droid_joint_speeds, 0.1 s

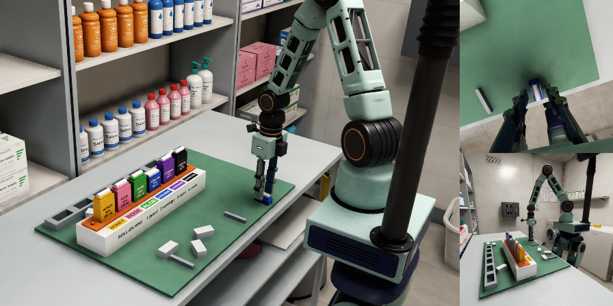R joints 32 28 10 134 -14 19 -4, 347 -132 53, 0 0 -100, -11 -99 0, 41. Torso joints 436. Base. Camera -249 1133 847, 44 -78 -44, -85 -52 6

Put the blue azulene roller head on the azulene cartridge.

[-0.07, 0.13, -0.07, -0.02, -0.04, -0.12, 0.04, 0.70, 0.000, 0.000, 0.000, 0.00]
